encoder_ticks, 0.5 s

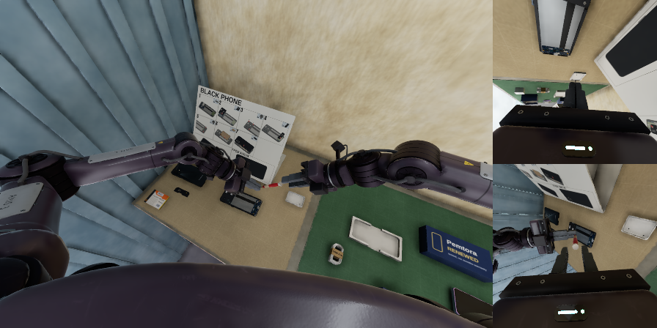R joints 100 73 -116 129 -33 8 -33, 408 -102 1045, 18 68 -70, 3 -72 -69, 26. L joints 62 47 -84 107 -44 3 41, 432 -4 956, 3 -70 -72, 98 -11 15, 1. Torso joints 813. Base. Head 5 54. Camera 127 5 1514, 58 5 -81, 9 -100 0
3183,2880,732,3517,1671,2144,1675,26,2753,2577,1090,3265,1551,2078,2513,1,813,0,0,2048,2106,2662

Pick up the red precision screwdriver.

3079,2730,723,3440,1771,2059,1679,26,2752,2578,1090,3265,1552,2078,2513,0,813,0,0,2048,2107,2662
